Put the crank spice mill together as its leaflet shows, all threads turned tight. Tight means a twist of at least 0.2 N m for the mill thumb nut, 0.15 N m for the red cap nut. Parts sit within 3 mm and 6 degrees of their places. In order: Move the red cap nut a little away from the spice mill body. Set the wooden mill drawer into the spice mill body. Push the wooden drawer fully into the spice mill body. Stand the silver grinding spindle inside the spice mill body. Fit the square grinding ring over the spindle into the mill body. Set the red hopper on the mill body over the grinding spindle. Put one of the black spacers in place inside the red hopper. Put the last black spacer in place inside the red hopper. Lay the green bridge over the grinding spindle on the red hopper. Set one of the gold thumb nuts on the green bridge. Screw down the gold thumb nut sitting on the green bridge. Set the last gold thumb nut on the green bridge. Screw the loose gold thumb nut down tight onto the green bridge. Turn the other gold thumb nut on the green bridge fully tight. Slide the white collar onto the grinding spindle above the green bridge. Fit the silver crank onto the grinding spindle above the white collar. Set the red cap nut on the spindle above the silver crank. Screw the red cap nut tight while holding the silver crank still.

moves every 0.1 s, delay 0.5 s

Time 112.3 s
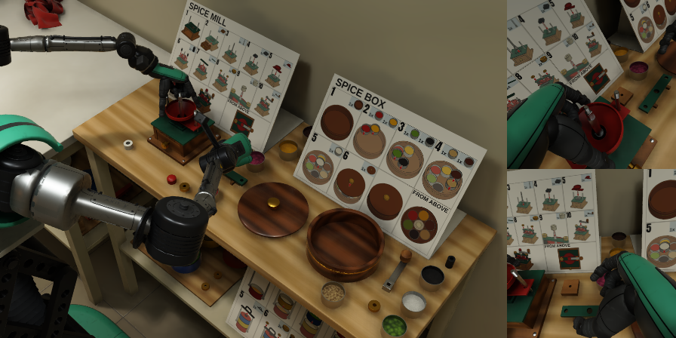C546 R484775529461573556582500557039t515510624i515584625m506543574r490540566l478539559e470708411 L453776570512593464407499464063t515506625i515401626m506457571r490460561l478460556e342720563

L482476515497494498500i500497499r500500501e477492510
L473486518495489496500e464497510
L466498518494485494500l501500500e456501508
L463508517494484494500
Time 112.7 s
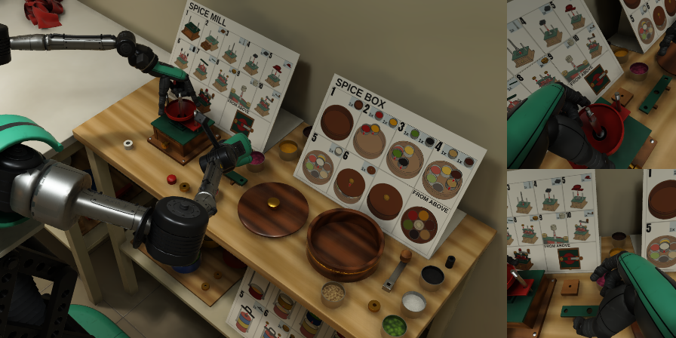C546 R484775529461573556582500557039t515510624i515584625m506543574r490540566l478539559e470708411 L453774571513593464407499464063t515507624i515402626m506457574r490460565l479461559e342719564

L462508516494484494500
L463508516493483494500
L463508516493483494500
L463508515493483494500
